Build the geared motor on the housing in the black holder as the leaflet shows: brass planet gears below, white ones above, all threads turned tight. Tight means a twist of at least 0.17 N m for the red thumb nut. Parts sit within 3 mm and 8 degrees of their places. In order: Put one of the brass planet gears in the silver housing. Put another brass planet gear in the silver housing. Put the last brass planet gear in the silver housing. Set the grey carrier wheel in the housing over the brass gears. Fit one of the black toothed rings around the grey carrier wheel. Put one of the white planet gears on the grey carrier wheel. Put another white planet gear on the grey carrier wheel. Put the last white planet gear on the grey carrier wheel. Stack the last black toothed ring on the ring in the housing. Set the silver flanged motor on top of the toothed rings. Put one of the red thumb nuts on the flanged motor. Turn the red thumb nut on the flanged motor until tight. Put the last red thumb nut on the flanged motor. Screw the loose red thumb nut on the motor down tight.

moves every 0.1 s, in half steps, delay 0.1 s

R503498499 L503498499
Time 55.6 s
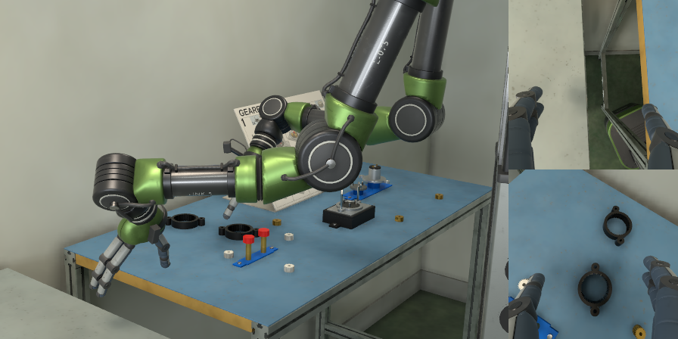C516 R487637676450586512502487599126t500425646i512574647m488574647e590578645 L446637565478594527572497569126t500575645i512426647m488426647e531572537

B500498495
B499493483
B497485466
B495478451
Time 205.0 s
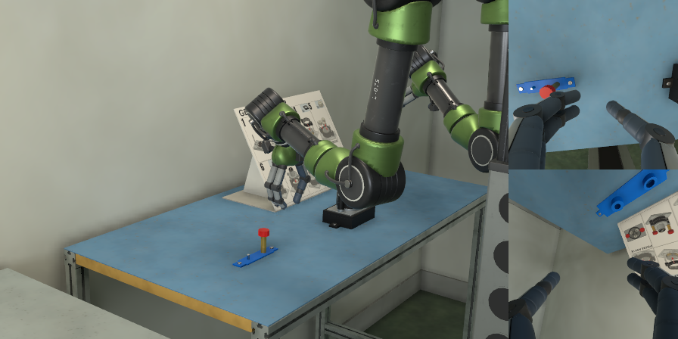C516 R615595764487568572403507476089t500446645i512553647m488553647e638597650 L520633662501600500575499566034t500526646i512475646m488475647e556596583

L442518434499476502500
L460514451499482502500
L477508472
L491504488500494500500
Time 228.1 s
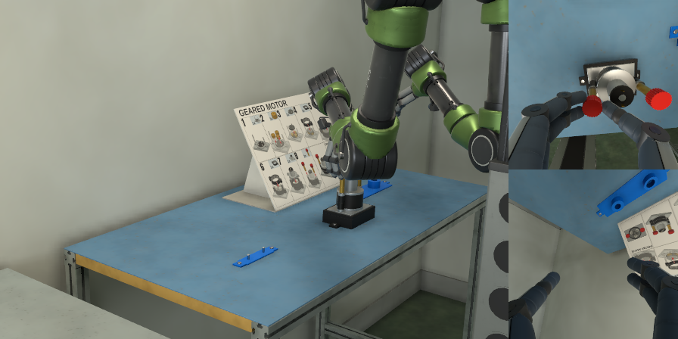C516 R615595764487568572403507476089t500446645i512553647m488553647e638597650 L558626701500600499570501571019t500519644i512483646m488482646e558591608

L501498498502380501500t500503501i500498501m500502501
L500496500503420499500t500495499i500504499m500504499
L501498498503470499500t500486495i500511496m500511496
L501500498502536501500t500482493i500515495m500513495
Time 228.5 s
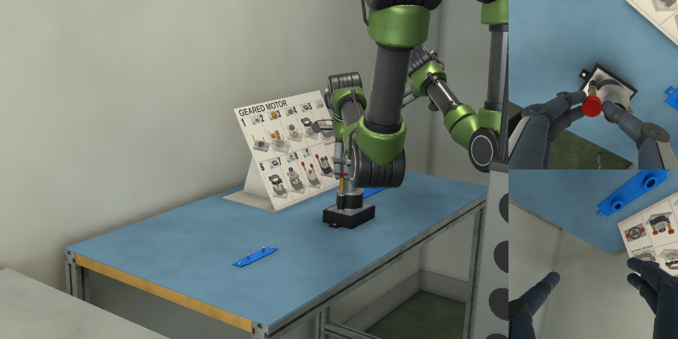C516 R615595764487568572403507476089t500446645i512553647m488553647e638597650 L558626702500600500515500599017t500518644i512483646m488483646e561593601

L502500497500586500500t500485494i500514495m500513495
L502498497500616500500t500484494i500515495m500514495
L502498497501626498500
L501498494501628498500
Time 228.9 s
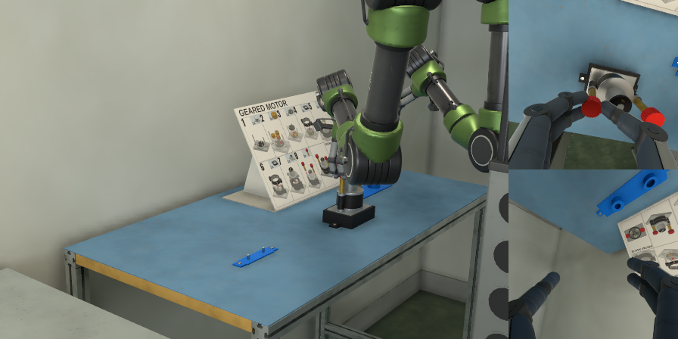C516 R615596765487568572403507476089t500446645i512553647m488553647e638597650 L558626702500600499560501580014t500516644i512485646m488485646e559592604

L501498494501630498500t500483493
L500498496501630498500t500484493i500513495m500513495
L500498496501622498500t500485494m500512496
L500498496501584498500
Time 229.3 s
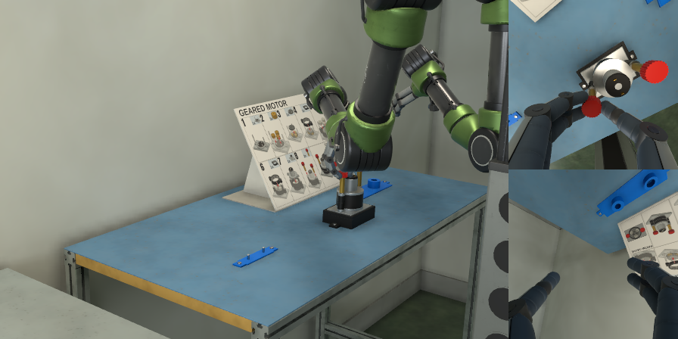C516 R615596765487568572403507476089t500446645i512553647m488553647e638597650 L558626701500600500599500515014t500516644i512485646m488485646e556588613

L500498496500544500500t500486495i500512496m500511496
Lt500487495i500511496
hold
Lt500488495m500510496
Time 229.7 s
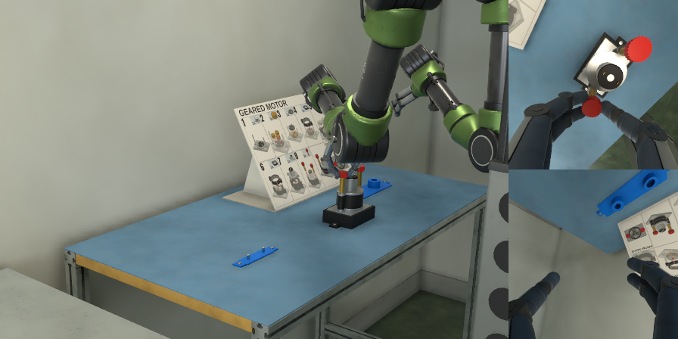C516 R615596765487568572403507476089t500446645i512553647m488553647e638597650 L558626701500600500599500487015t500517644i512485646m488485646e555585619

Lt500491497i500508497m500508497
L499498497500496500500t500497499i500503499m500503499
L499498497500484500500t500501500i500499500m500499500
L501498498500450500500t500502500i500498500m500498500
L501500498500412500500i500498500m500498500
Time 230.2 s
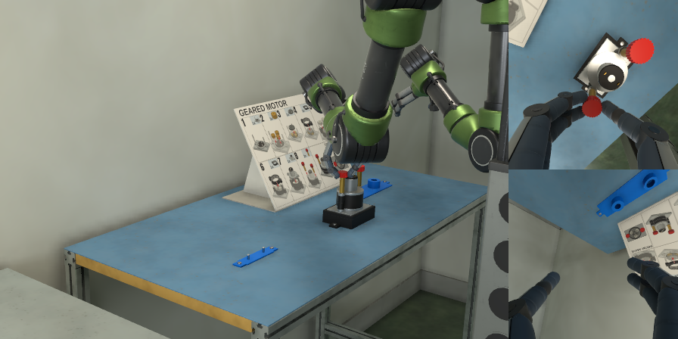C516 R615596765487568572403507476089t500446645i512553647m488553647e638597650 L558626701500600500600500492018t500518644i512484646m488483646e555585619

L501500498500384500500
L499498497501374498500
L499498497503372499500
L501498498502372501500
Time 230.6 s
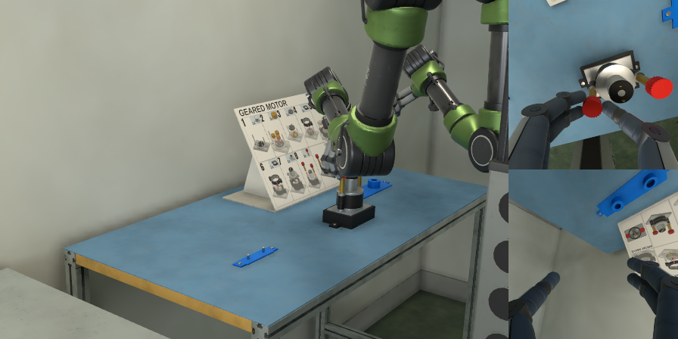C516 R615595764487568572403507476089t500446645i512553647m488553647e638597650 L558626701500600499583501556020t500519644i512482646m488482646e557589610

L500498500502372501500
L500498500502380501500t500503501i500502500m500503500
L500498500503420499500t500495499i500506499m500505499
L501498498503470499500t500486495i500512496m500512496
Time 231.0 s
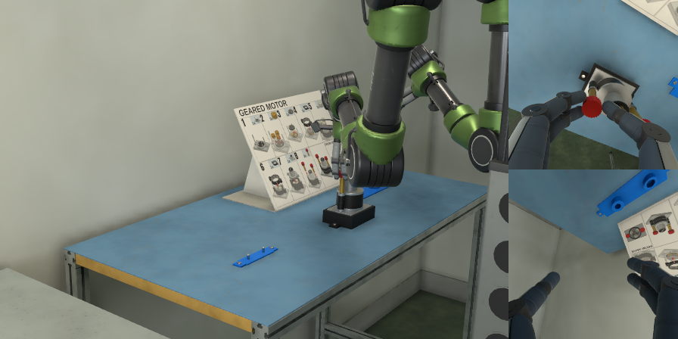C516 R615596764487568572403507476089t500446645i512553647m488553647e638597650 L558626701500600499523501597021t500521645i512483646m488482646e561593602

L502498497500536500500t500479490i500516493m500516493
L502498497500586500500t500483492
L502498497500616500500t500483493i500515494m500516494
L502496497501626498500
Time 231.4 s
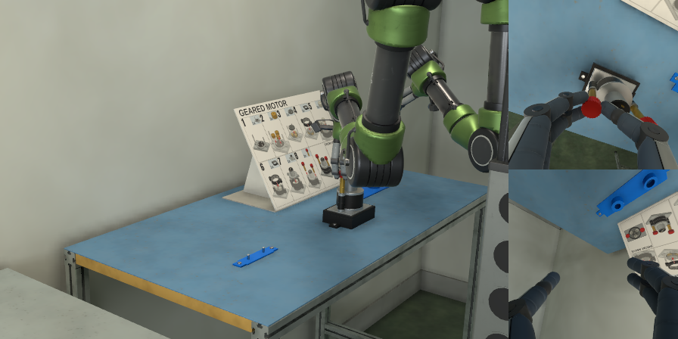C516 R614596765487568572403507476089t500446645i512553647m488553647e638597650 L558626701500600499543501590014t500516643i512485645m488484645e560593602

L502496497501628498500t500485494i500513495m500514495
L502496497501630498500t500484494i500514495
L500496496501630498500t500489497i500510497m500510497
L500496496501622498500t500491497i500508497m500508497
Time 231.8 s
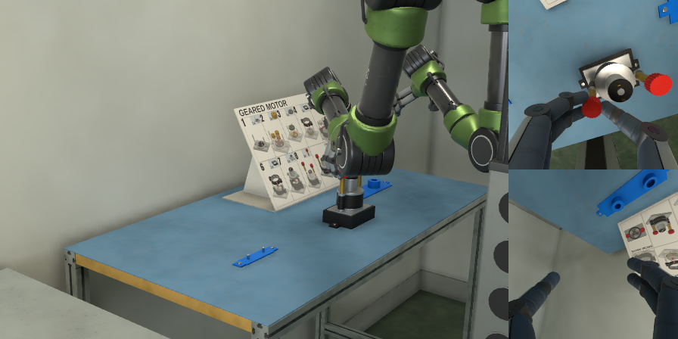C516 R615596765487568572403507476089t500446645i512553647m488553647e638597650 L558626701499600500594501534014t500517644i512486646m488484646e557589611

L500498496501582498500t500497499i500503499m500503499
L499498497500530500500t500500499i500499500m500499500
L499498497500464500500t500501500i500498500m500498500
L501498498500414500500
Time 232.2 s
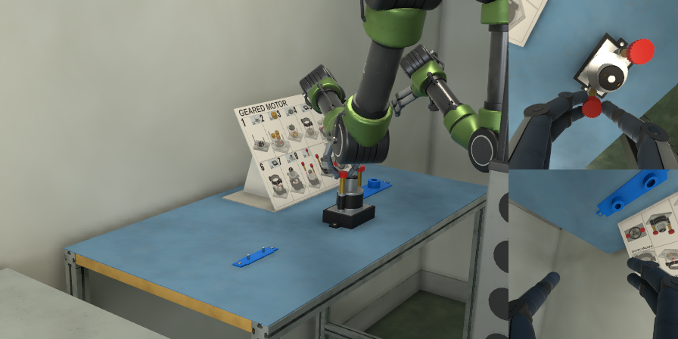C516 R615596765487568572403507476089t500446645i512553647m488553647e638597650 L558626701500600500600500492018t500519644i512484646m488483646e555585618

L501498498500384500500
L501498498500374500500t500500499
L498498499500372500500
L500500500501372498500
